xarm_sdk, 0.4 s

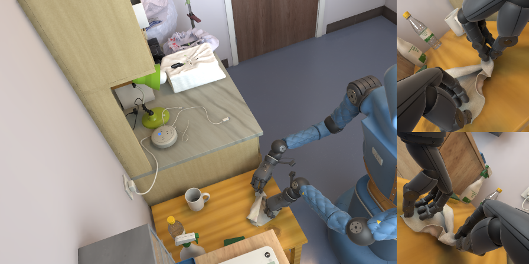R 594 -241 548, 36 21 -91, 79 46 41, 0, tips 14 41 124, 24 51 125, 6 53 125, -13 48 121. L 570 -137 516, 1 0 -100, -99 14 -1, 13, tips 17 -34 122, 25 -62 124, 6 -64 124, -14 -61 121. Camera 857 520 1914, -5 -67 -74, -94 28 -19
right.set_servo_cartesian([594.5, -241.4, 548.0, 155.7, 0.0, 120.0])
right.set_gripper_position(0)
right.move_thumb(14.3, 40.7, 124.2)
right.move_index(23.8, 50.9, 125.1)
right.move_middle(5.6, 52.9, 125.5)
right.move_ring(-12.7, 47.9, 120.5)
left.set_servo_cartesian([570.4, -137.1, 515.5, -179.6, -0.1, -97.9])
left.set_gripper_position(115)
left.move_thumb(17.1, -33.7, 121.8)
left.move_index(24.9, -62.1, 123.6)
left.move_middle(5.6, -64.4, 123.5)
left.move_ring(-13.8, -61.2, 120.8)

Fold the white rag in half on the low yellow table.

right.set_servo_cartesian([594.5, -241.4, 547.8, 155.7, 0.0, 120.1])
right.move_thumb(19.5, 64.8, 114.5)
right.move_index(23.0, 36.7, 119.5)
right.move_middle(5.6, 45.8, 121.4)
right.move_ring(-12.2, 47.9, 120.5)
left.set_servo_cartesian([570.4, -136.2, 512.2, -179.6, 0.0, -97.9])
left.set_gripper_position(0)
left.move_thumb(19.0, -50.5, 117.4)
left.move_index(23.8, -53.2, 121.4)
left.move_middle(5.6, -57.1, 122.3)
left.move_ring(-13.8, -57.6, 120.8)
